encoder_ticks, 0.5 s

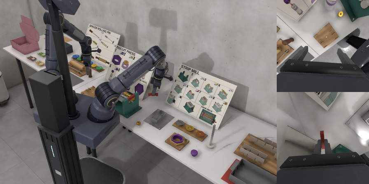R joints 23 49 17 84 -28 56 68, 513 -263 76, -10 19 -98, -88 -48 0, 11. L joints -47 24 -49 118 -2 46 125, 381 198 197, 0 0 -100, -84 -54 0, 102. Torso joints 561. Base. Camera -879 -945 1148, 71 41 -57, 50 -87 0
2307,2606,2237,3000,1732,2682,2826,11,1510,2323,1491,3388,2020,2572,3473,102,561,0,0,2048

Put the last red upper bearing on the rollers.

2254,2495,2285,3083,1747,2756,2801,0,1511,2324,1492,3388,2021,2571,3472,102,562,0,0,2048
